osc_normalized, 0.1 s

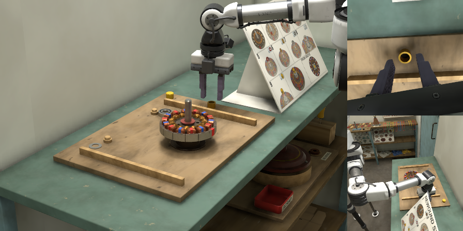R 701 -232 56, 0 0 -100, -99 -17 0, 38. Base. Camera -21 1125 656, 49 -78 -40, -85 -53 0

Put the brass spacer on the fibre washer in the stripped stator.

[0.000, -0.001, -0.016, 0.000, 0.000, 0.000, 0.31, 0.000, 0.000, 0.000]
